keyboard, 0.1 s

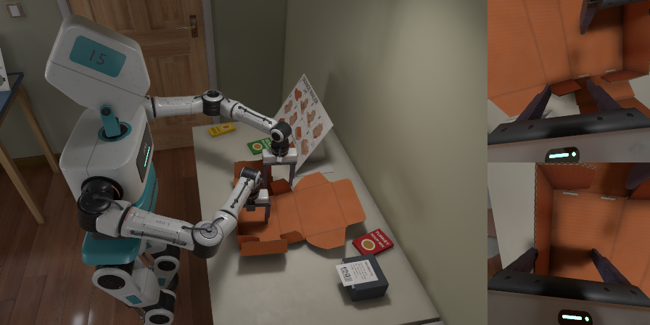R 0 1140 919, -1 100 7, 100 1 5, 115. L 116 1079 1062, 0 100 -1, -100 0 -4, 92. Base. Camera 1156, -1 67 74, 100 2 0

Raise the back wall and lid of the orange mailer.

L> a12 r6 s1 j1 x2
